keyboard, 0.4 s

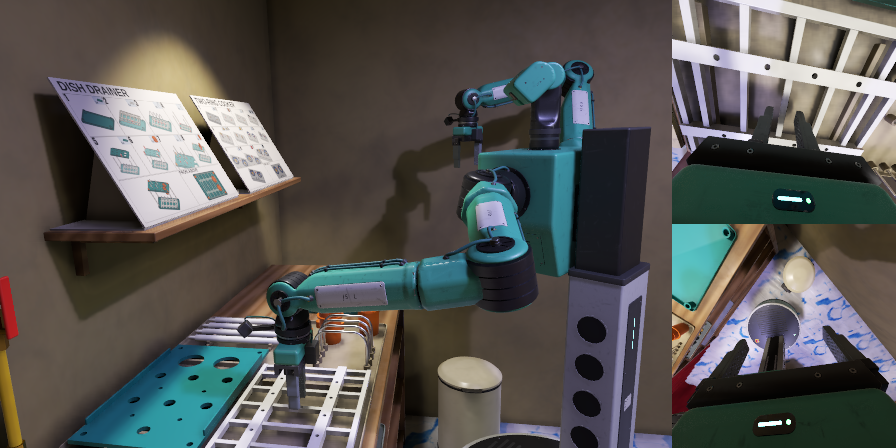R 443 122 1630, 0 100 0, 75 0 66, 110. L -94 500 839, 0 100 0, 19 0 98, 32. Base. Camera 546, -1 19 98, 100 4 0

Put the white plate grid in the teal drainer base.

L> f14 s1
